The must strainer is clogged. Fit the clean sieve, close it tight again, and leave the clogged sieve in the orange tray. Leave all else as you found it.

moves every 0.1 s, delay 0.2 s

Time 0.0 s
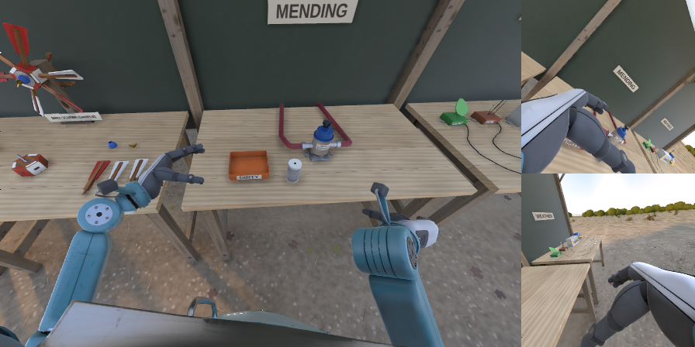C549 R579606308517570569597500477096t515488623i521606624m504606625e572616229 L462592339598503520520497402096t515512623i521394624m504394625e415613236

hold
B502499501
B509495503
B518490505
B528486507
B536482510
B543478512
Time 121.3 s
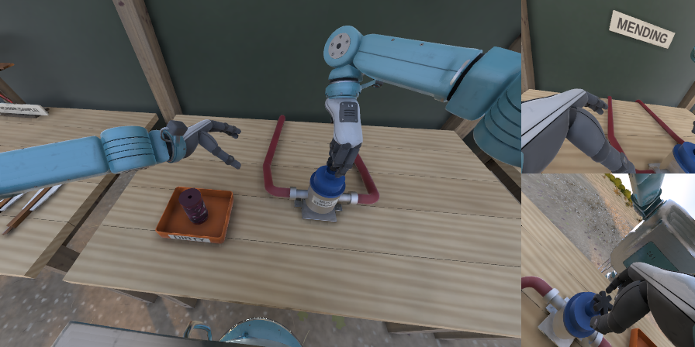C549 R544584332499600499498499400033t515514625i515580626m506543574e578532299 L485583345582557508509500400096t515512623i521394624m504394626e382557286

hold
hold
hold
hold
hold
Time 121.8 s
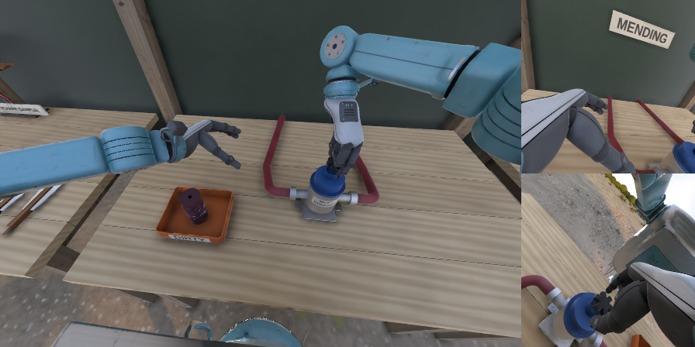C549 R545584332500600499501499400033t515514625i515580626m506543574e577531299 L485584345581557507509500400096t515512623i521394624m504394626e382557286

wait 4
Rt500505500i500495500
R500500500500502500500t500510500
R500500500500504500500t500505500i500494500
R500500500500505500500t500505500i500493500
R500500500500508500500t500501499i500497499
R500500500500515500500t501508498i501492498m500500499e508498498
R500501500501530500500t502516496i502485496m500500497
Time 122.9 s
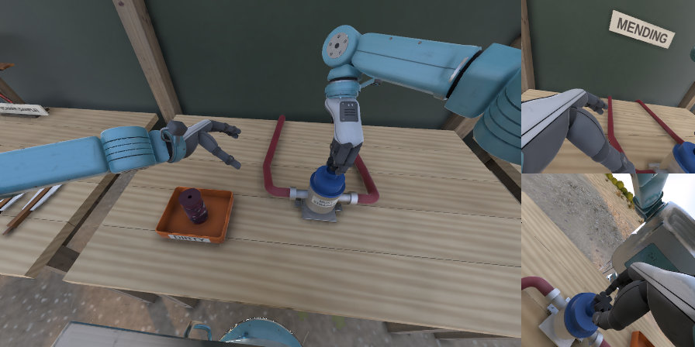C549 R545584332500600499497499400023t515520625i515573626m506543574e578531299 L485584345581557507509500400096t515512623i521394624m504394626e382557286

R500500500501545500500t502521495i502480495
R501500500500552500500t502515497i502485496m500500497e543497482
R501500500499554501500t502517496i502483495m500500497
R500500500500555500500m500500497e546492473
R501500500500555500500t503519495i502481495m500500497
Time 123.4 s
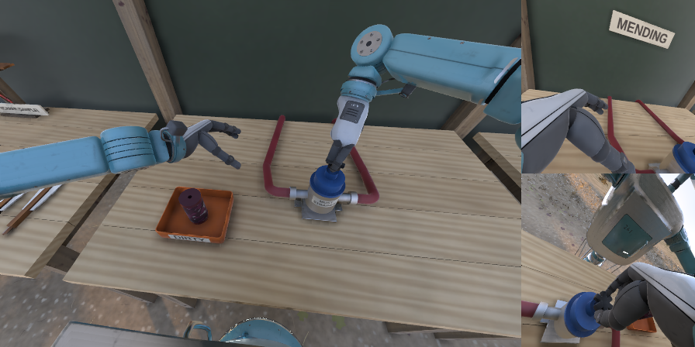C549 R544584332500600500441500419015t514525624i516568625m507544571e590531294 L485583345582557507509500400096t515512623i521394624m504394626e382557286

R501500500500554501500t503517496i502483496m500500497e539488468
R500500500500554501500t502514497i501485497m500500497
R500500500501552500500t502511498i501488497m500500497e523477470
R500500500501548500500t502507499i500492498m500500497
R500500500500542501500t501505499i500495499m500501498e501465482
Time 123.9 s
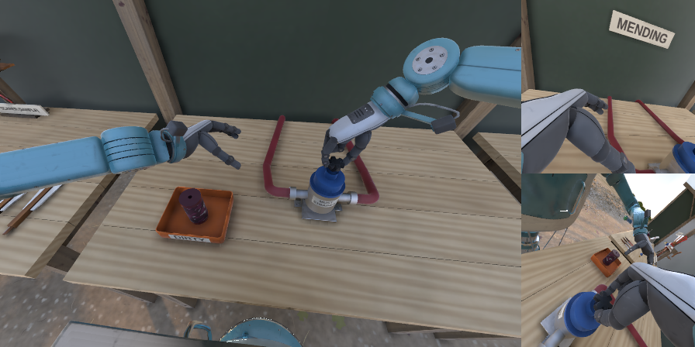C549 R545584332500600500400500504015t514526624i516568625m507544566e611525279 L485584345582557507509500400096t515512623i521394624m504394626e382557286

R500501500500535501500t501504499i500496499
R500501500500531500500t501503499i500497499m500500502e479455493
R500501501500529500500t501503500i500498500m500500503
R501500500500528500500t501502500m500499504e469461497
R501501499499526500500t500504500i500497500e483481499
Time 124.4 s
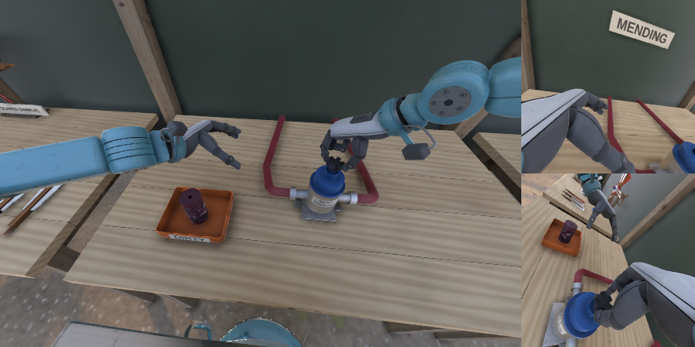C549 R544584332500600501427500569017t515524624i515568625m507544564e610507271 L485584345581557507509500400096t515512623i521394624m504394626e382557287

R500501500499526501500m500500502e498501503
R500501501500526501500t501502500i500497499e506513506
R500501501500534500500m500500501e506521513
R501501501500545500500t501501500m500500502e499526522
R501501501500553500500i500498500e483520529
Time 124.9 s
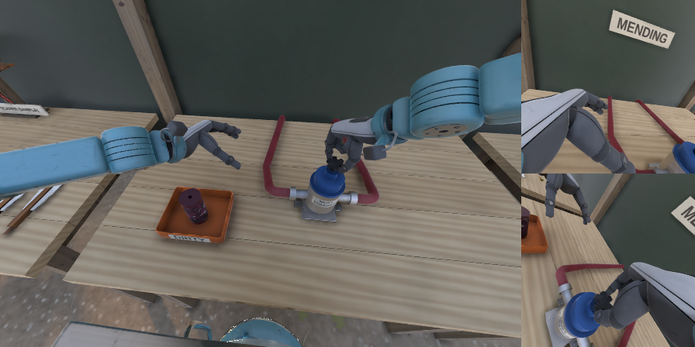C549 R544584332500600500467500594017t514524624i515569626m507544568e603499271 L485584345581557507509500400096t515512623i521394624m504394626e382557286

R501501501500555500500m500500502
R501501500500555499500i500499500e456498527
R500501500500555499500m500500502
R500501500500555499500e456502521
R500501500500555500500
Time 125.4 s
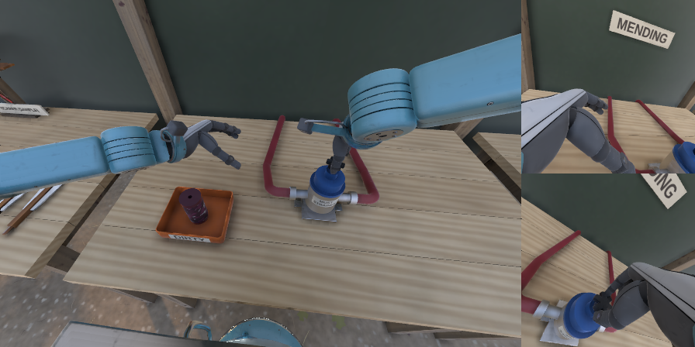C549 R545584332500600500552500585018t515523625i515568625m507543571e592505283 L485584345581558508509500400096t515512623i521394624m504394626e382557286

R500501500500555500500
R500501500500554500500e471514514
R500501500500553500500e473512511
R500501500500553500500
R500501500500538500500
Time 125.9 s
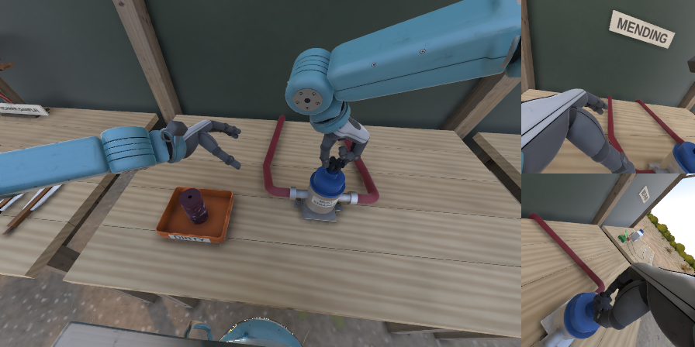C549 R545584332500600500600500493018t514523625i515569625m507543572e571510294 L485584345581558507509500400096t515512623i521394624m504394626e382557286

R500501500499517500500m500500501e495506503
Ri500499500
R500501500500500500500
hold
hold
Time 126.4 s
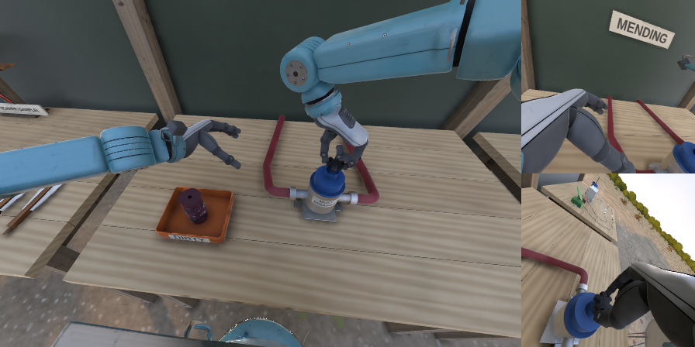C549 R544584332500600499587500451018t514524625i515569626m507543572e568514296 L485583345581557508509500400096t515512623i521394624m504394626e382557286

R500501500500499500500t501501500
R500501500500498500500i500499500
R500501500500497500500t500499500i500501500
R501501500500497500500
R501501500500495500500t500498500i500502500
R500500500500490500500t499497500i500503500
